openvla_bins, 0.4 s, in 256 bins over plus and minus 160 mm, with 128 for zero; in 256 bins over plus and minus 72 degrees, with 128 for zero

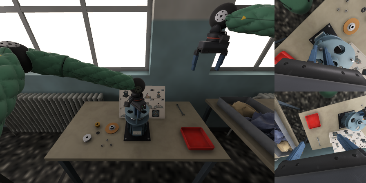R 342 -120 521, 0 86 51, -100 0 0, 110. L 0 148 662, 0 86 51, -63 -39 67, 20. Base. Head 0 30. Camera 704, 0 -86 -51

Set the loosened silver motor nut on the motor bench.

128 128 128 128 128 128 255 128 128 128 128 201 171 47 128 128 128 128 128
